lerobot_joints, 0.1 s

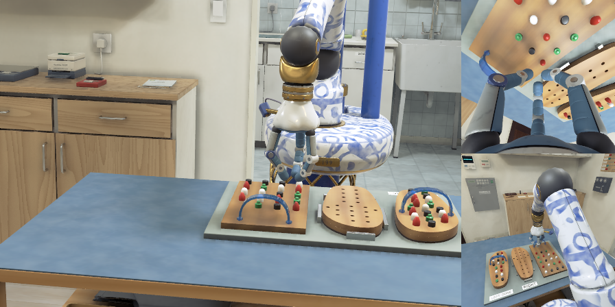R joints -9 40 -18 88 14 54 -122, 581 -31 902, 0 0 -100, -32 95 0, 15, tips 0 -18 146, 13 7 145, -13 7 145. Torso joints 516. Base. Camera 1938 19 1269, -96 -13 -24, -14 99 3
{"j1.pos": -8.8, "j2.pos": 39.9, "j3.pos": -18.0, "j4.pos": 87.8, "j5.pos": 14.3, "j6.pos": 54.3, "j7.pos": -122.1, "grip.pos": 11, "thumb_x.pos": 0.0, "thumb_y.pos": -17.8, "thumb_z.pos": 145.9, "index_x.pos": 12.8, "index_y.pos": 7.2, "index_z.pos": 145.0, "middle_x.pos": -12.8, "middle_y.pos": 7.2, "middle_z.pos": 145.0, "t1.pos": 515.8, "forward.pos": 0.0, "left.pos": 0.0, "turn_left.pos": 0.0}

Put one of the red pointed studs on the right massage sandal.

{"j1.pos": -8.7, "j2.pos": 40.2, "j3.pos": -17.8, "j4.pos": 88.0, "j5.pos": 14.4, "j6.pos": 53.7, "j7.pos": -122.1, "grip.pos": 17, "thumb_x.pos": 0.0, "thumb_y.pos": -20.2, "thumb_z.pos": 147.2, "index_x.pos": 17.8, "index_y.pos": 10.1, "index_z.pos": 147.0, "middle_x.pos": -17.8, "middle_y.pos": 10.1, "middle_z.pos": 147.0, "t1.pos": 515.8, "forward.pos": -0.1, "left.pos": 0.0, "turn_left.pos": 0.0}
